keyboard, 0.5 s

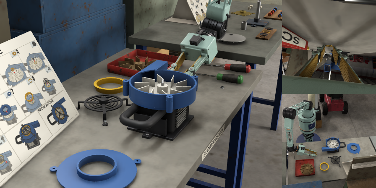R 124 577 1420, -52 42 -74, 82 -1 -58, 36. Base. Camera 603, 0 40 92, 100 0 0

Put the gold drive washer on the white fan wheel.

> r6 x6
